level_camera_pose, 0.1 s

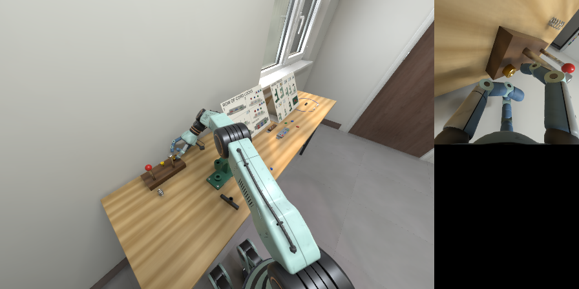R -219 583 559, -61 67 -43, -54 -75 -39, 46, tips 0 21 113, 31 18 147, -31 18 147. Base. Head -35 42. Camera 640, 0 67 74, 100 0 0
R445646390439567457446425461046t500500500i500500500m500500500 B500500500 E500500

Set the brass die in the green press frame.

R443649388439567457446426461046t500500501i501500501m499500501
